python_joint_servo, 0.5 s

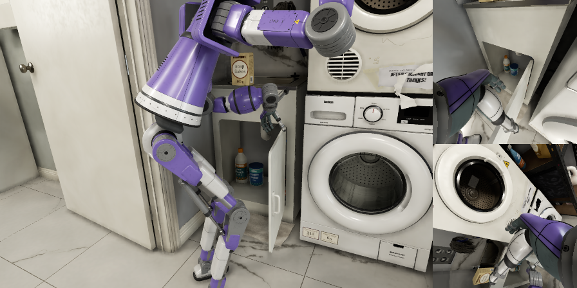R joints 91 62 -9 126 -75 78 -63, 395 -136 1303, 1 98 -18, 89 -9 -45, 96, tips 15 -12 123, 21 106 124, 4 106 125, -13 107 122. L joints 21 0 -28 109 -38 -102 129, 388 137 712, 42 -8 -90, 18 -97 17, 84, tips 15 2 125, 21 -96 125, 4 -97 126, -13 -97 122. Torso joints 415. Camera -234 -1088 1140, 24 91 -34, 96 -27 -7
right.servo_j([1.586, 1.086, -0.150, 2.204, -1.302, 1.364, -1.104])
right.gripper.move(0.096)
right.move_thumb(0.015, -0.012, 0.123)
right.move_index(0.021, 0.106, 0.124)
right.move_middle(0.004, 0.106, 0.125)
right.move_ring(-0.013, 0.107, 0.122)
left.servo_j([0.358, 0.005, -0.485, 1.906, -0.667, -1.788, 2.256])
left.gripper.move(0.084)
left.move_thumb(0.015, 0.002, 0.125)
left.move_index(0.021, -0.096, 0.125)
left.move_middle(0.004, -0.097, 0.126)
left.move_ring(-0.013, -0.097, 0.122)
torso.move(0.415)

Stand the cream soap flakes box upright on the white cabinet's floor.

right.servo_j([1.583, 1.087, -0.149, 2.204, -1.302, 1.363, -1.105])
left.servo_j([0.509, 0.206, -0.469, 2.018, -0.617, -1.833, 1.909])
